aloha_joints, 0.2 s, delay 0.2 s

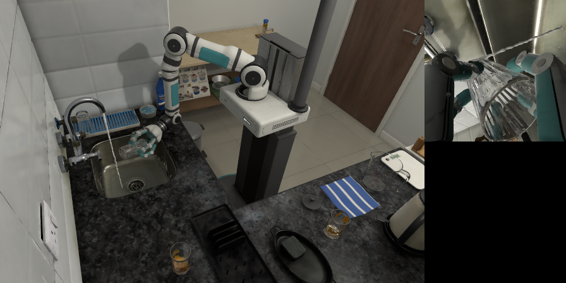R joints 39 68 112 -59 -76 -108, 585 -160 861, 91 33 -24, -39 87 -30, 62, tips 0 -38 146, 38 -14 145, 24 34 145, -21 31 147, -38 -14 145. Torso joints 763. Base. Camera 797 886 1804, -39 -64 -66, -87 49 5
[0.689, 1.186, 1.953, -1.038, -1.327, -1.884, 0.39, 0.000, -0.038, 0.146, 0.038, -0.014, 0.145, 0.024, 0.034, 0.145, -0.021, 0.031, 0.147, -0.038, -0.014, 0.145, 0.763, 0.000, 0.000, 0.000]

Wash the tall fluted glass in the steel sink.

[0.744, 1.075, 2.056, -1.121, -1.257, -1.814, 0.30, 0.000, -0.009, 0.132, 0.002, 0.000, 0.127, 0.002, 0.003, 0.128, 0.005, -0.007, 0.120, -0.003, -0.001, 0.127, 0.763, 0.000, 0.000, 0.000]
